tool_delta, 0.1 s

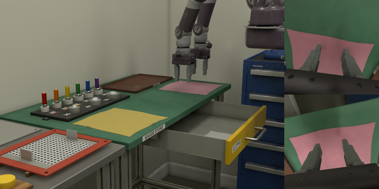R 295 359 1979, -1 100 1, 86 1 -51, 50. L 193 362 1805, 1 100 -1, -86 1 51, 50. Base. Camera 1262, 0 23 97, 100 1 0

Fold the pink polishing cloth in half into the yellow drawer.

R501500518500500500500 L500500517500500500500 B500500500
